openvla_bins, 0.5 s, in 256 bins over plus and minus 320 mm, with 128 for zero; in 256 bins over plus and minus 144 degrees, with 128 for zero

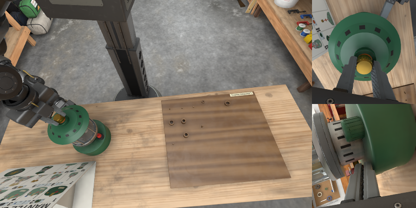R -347 80 713, 83 56 -1, -19 29 94, 3. L -323 45 494, 7 45 89, 44 -82 38, 25. Base. Camera 735, -6 -45 -89

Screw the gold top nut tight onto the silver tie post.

128 128 128 128 128 128 16 128 128 128 131 150 172 0 128 128 128
